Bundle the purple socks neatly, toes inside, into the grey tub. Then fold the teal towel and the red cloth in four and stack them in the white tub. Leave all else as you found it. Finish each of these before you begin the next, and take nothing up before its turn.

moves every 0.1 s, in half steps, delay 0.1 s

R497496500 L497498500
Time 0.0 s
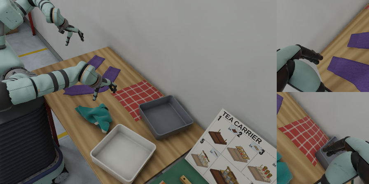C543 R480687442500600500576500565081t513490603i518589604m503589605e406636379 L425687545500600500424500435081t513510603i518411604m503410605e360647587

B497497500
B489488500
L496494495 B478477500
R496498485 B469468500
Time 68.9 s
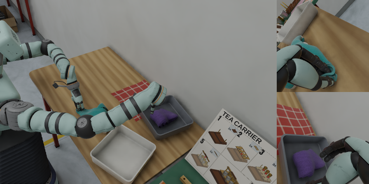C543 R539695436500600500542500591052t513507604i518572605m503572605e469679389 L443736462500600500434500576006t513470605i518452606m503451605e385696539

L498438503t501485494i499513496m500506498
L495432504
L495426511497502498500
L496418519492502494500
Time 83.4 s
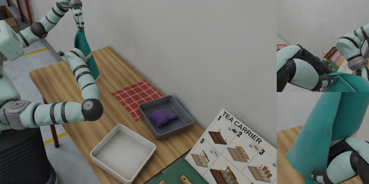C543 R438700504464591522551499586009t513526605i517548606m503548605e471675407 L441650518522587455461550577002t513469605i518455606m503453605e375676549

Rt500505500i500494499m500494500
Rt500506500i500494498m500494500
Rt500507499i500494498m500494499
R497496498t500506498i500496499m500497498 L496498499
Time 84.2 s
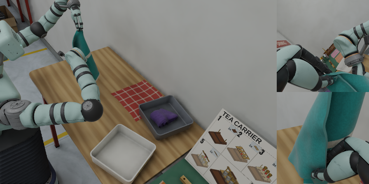C543 R438699502466592520549499587001t513529606i518541605m503543606e471674405 L439650518522588458457547577002t513469605i518455606m503453605e372676552

R505468466496482485500i500490496 L456508502515472511500
R505466469496482485500 L457508501513472512500
R504466471496482485500 L457510501512474511500
R500464473496484485500 L456512502512474511500
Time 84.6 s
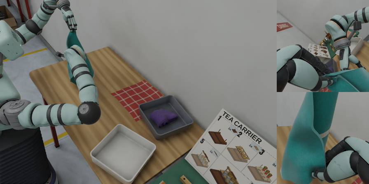C543 R440692494475596514536496593000t514529606i519541605m504542607e469671399 L429653519522594474436534569002t512469605i518456606m503453605e363676559

R497456473497498483500t500519494 L452512505512474511500
R495450474497514483500 L448516507509476512500
R489444477497522483500 L445518507507478510500
R486440482499526482500 L444520509506476512500
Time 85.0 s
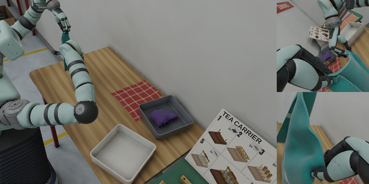C543 R441684488487598512534493594000t514529606i520541605m504543607e467666396 L419657521519597486421523557002t512469605i518456606m503453605e352674565

R486438485500528483500m500492496 L444522509506476512500
R485438487500528483500 L446522510505478511500
R487448488499524484500 L456520510506482509500
R490460490498518489500 L465514507504486508500
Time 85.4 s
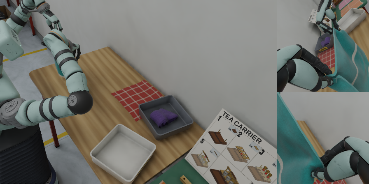C543 R439672485500599513549489586000t514529606i520541605m503542607e462654399 L408662523514599493412515544002t511469605i518456606m503453605e338672568

R495478494499510494500 L482504501
R498492496 L496498499500498503500
hold
hold
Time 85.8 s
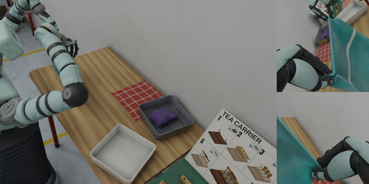C543 R437666484508599511558486580000t514529606i520541605m503542606e459649400 L402665524510599496407511536002t511469605i518456606m503453605e333671569

hold
hold
hold
hold
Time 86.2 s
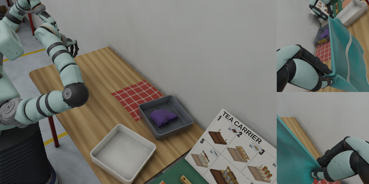C543 R437666483508599511558486580000t514529606i520541605m503542606e459649400 L402665524509599496407510536002t511469605i518456606m503453605e333671569

hold
hold
hold
hold
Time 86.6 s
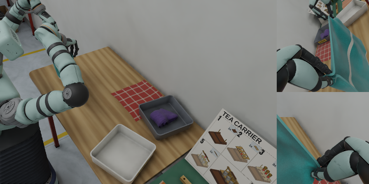C543 R438666483508599511558486580000t514529606i520541605m503542606e459649400 L402665524509599496407510536002t511469605i518456606m503453605e333671569

R521518515 L520518517e519528504
R542540534 L541540535
R557556547 L556554549
R562562551 L561560552
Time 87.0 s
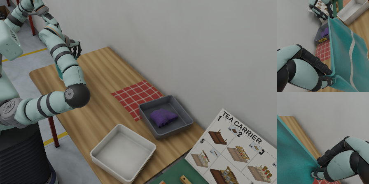C543 R442670487508599511558486580000t514529606i520541605m503541606e461652402 L407669528509599496407510536002t511469605i518456606m503453605e336676570

R559562548500500500500 L558562550
R556562546 L553560546503498500500
R554562545500498500500 L553560546
R554562545499498502500 L554562547
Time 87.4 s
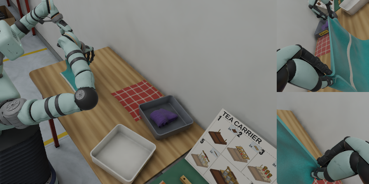C543 R454682497508599510558487580000t514529606i520541605m503541606e467662408 L418682538509600495407510536002t511469605i518456606m503453605e341687570

R556564546 L554564547503498500500
R557566544500500500500 L554564547
R557566544500500500500 L554562545501498498500e539550484
R555564543500500500500 L554562545
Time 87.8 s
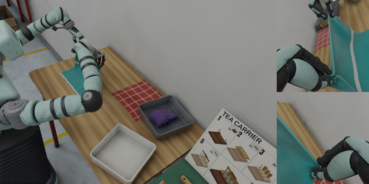C543 R467698509506599509558489581000t514529606i520541605m503541606e470672415 L432698550508600496407509535002t511469605i518456606m503453605e348696569

R555564543500500500500 L554564547503498500500
R555562543500500500500 L551562545
R547554537500500500500 L544552538503498500500
R534542528 L533540529
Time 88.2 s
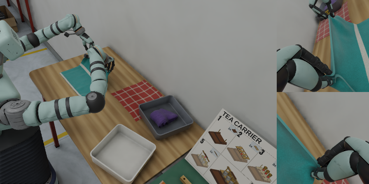C543 R479712519505600507558491581000t514529606i520541605m503541606e471681423 L444712560508600496406509534002t511469605i518456606m503453605e356704565

R518522513 L515522516
R506506502 L504506505
hold
hold
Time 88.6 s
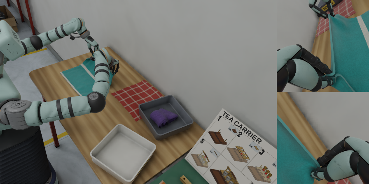C543 R484718523505600507558491581000t514529606i520541605m503541606e471685427 L449718564508600496406509534002t511469605i518456606m503453605e359706563

hold
R483488480 L478486479
R462476460 L456474458
R446470445 L441470445
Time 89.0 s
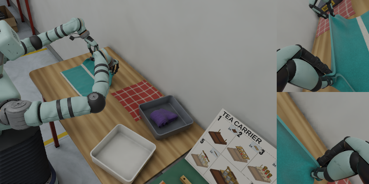C543 R483717522505600507558491581000t514529606i520541605m503541606e471685425 L448717562508600497406509534002t511469605i518456606m503453605e358706563

R439472441497498500500 L433474439
R446488445491494506500 L437488441498506506500
R453506453482488511500 L446504448496512512500
R458518456477486515500 L450518453497516515500
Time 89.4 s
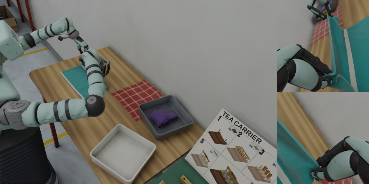C543 R472712512506600506558491581000t514529606i520541605m503541606e472680416 L436712551509600498406509534002t511469605i518456606m503453605e347706568

R458524459475484517500 L452524455495518516500
R457530461474482515500 L452528455495518516500
R460534460475484514500 L455532457497518515500e491518498
R463534466482488511500 L460534463497514510500e491524498
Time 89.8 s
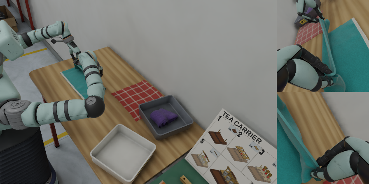C543 R461718501494599487547514587000t514529606i520541605m503541606e472679414 L423718540496600495411499545002t512469605i518456606m503453605e342707570

R468534469490494507500 L465534470497508508500e486524499
R471538471 L469538475
R473540473 L471540476
R475542474 L472540477
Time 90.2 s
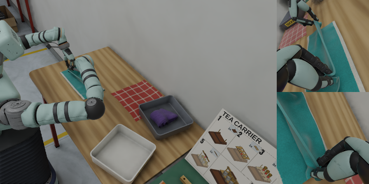C543 R455725495491597478542524588000t514529606i520541605m503541606e472681413 L417725533491599493414495551002t512469605i518455606m503453605e338712570

R478538479 L477536481
R486522485 L487522488
hold
R500500497
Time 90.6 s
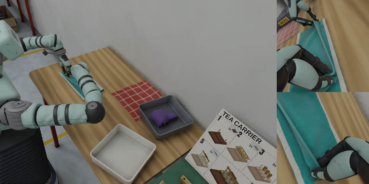C543 R449734491490597478542524588000t514529606i520541605m503540606e473684411 L411734529490599493414495551002t512469605i518455606m503453605e334717569

R500500497
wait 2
Rm501495497 Lt502486495
Rt499510496i498499499m500503499 Lt501495498i499502499m500497500
Rt498492499i500514502m500516501 Lt501511501i500486501m500485501
